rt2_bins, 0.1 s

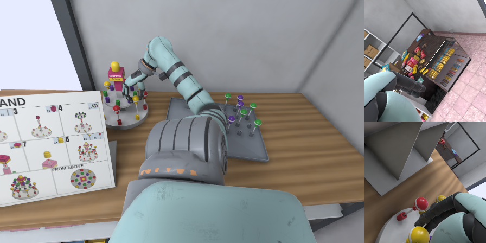R 235 -624 135, -2 -2 -100, 94 35 -2, 20, tips 13 22 104, 20 54 106, 5 56 105. L 416 292 456, 1 0 -100, -100 0 -1, 81, tips 13 10 103, 18 -89 104, 3 -90 105. Base. Head -85 44. Camera 43 -83 563, 1 -72 -69, -99 -9 9

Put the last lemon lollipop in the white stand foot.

0 128 128 126 128 128 128 238 128 128 128 128 128 128 128 128 128 128 128 128 128 128 128 0 128 128 128 128 128 128 128 128 128 128 128 128 128 128
